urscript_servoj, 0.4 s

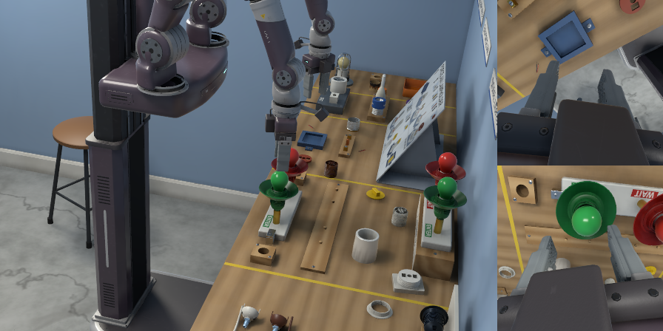R joints 9 15 37 103 0 24 155, 390 -240 1011, 0 0 -100, -28 96 -1, 64. L joints 16 20 37 101 0 22 -58, 388 281 991, 0 0 -100, -67 -74 0, 50. Torso joints 820. Base. Camera 646 -1722 1792, -20 86 -47, 97 25 5
servoj([0.1539, 0.2661, 0.6442, 1.8050, -0.0086, 0.4213, 2.7111]) # right
rq_move(81) # right
servoj([0.2725, 0.3441, 0.6394, 1.7704, -0.0005, 0.3897, -1.0064]) # left
rq_move(120) # left
set_torso([0.820])
set_base([0.000, 0.000, 0.0000])

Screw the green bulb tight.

servoj([0.2697, 0.1924, 0.5586, 1.8047, -0.0076, 0.5911, 2.7050]) # right
servoj([0.2729, 0.3473, 0.6388, 1.7671, -0.0001, 0.3905, -1.0071]) # left
